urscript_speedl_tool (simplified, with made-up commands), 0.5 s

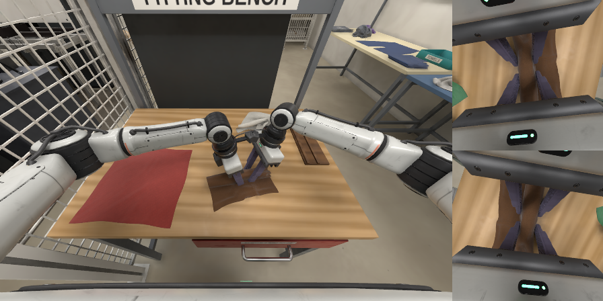R 91 491 315, -25 96 -8, -26 1 97, 41. L 44 491 303, 25 97 6, 26 -1 -97, 44. Base. Head 0 49. Camera 1369, 0 75 66, 100 0 0

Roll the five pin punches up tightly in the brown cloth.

right: speedl(in_tool([-0.001, 0.005, -0.001, 0.00, 0.00, 0.00]), a=5)
right: rq_move(182)
left: speedl(in_tool([-0.001, -0.006, 0.001, 0.00, 0.01, 0.00]), a=5)
left: rq_move(182)
set_base([0.000, 0.000, 0.000])
set_head([0.00, 0.00])
